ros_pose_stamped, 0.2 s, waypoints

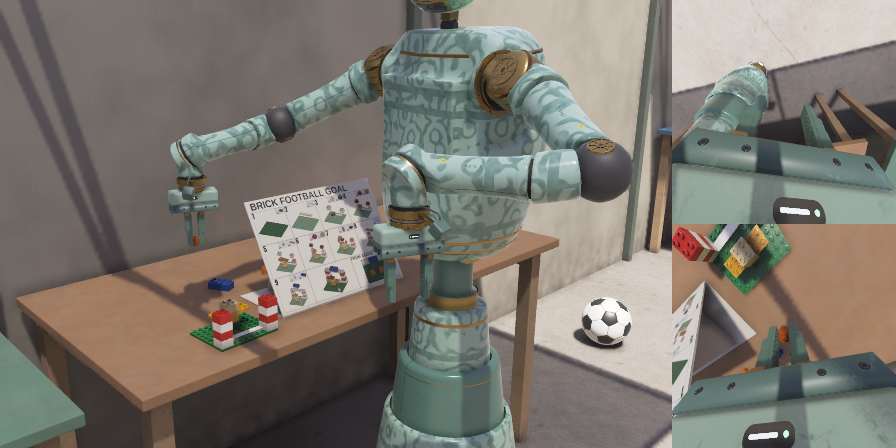R 522 -316 199, 0 1 -100, 99 -13 0, 14. L 327 322 250, 0 1 -100, 98 -17 0, 51. Base. Camera 923 1257 692, -42 -86 -28, -90 44 -1
right_pose: {position: {x: 0.5223, y: -0.3156, z: 0.1990}, orientation: {x: -0.753, y: -0.658, z: -0.002, w: 0.002}}
right_gripper: {position: 0.0144}
left_pose: {position: {x: 0.3269, y: 0.3222, z: 0.2502}, orientation: {x: -0.766, y: -0.643, z: -0.002, w: 0.005}}
left_gripper: {position: 0.0505}
base: {forward: 0.0000, left: 0.0000, turn_left: 0.000}

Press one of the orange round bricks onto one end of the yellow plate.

right_pose: {position: {x: 0.5057, y: -0.2915, z: 0.1956}, orientation: {x: -0.794, y: -0.608, z: -0.002, w: 0.002}}
right_gripper: {position: 0.0077}
left_pose: {position: {x: 0.3270, y: 0.3222, z: 0.2502}, orientation: {x: -0.766, y: -0.643, z: -0.001, w: 0.005}}
base: {forward: 0.0000, left: 0.0000, turn_left: 0.001}
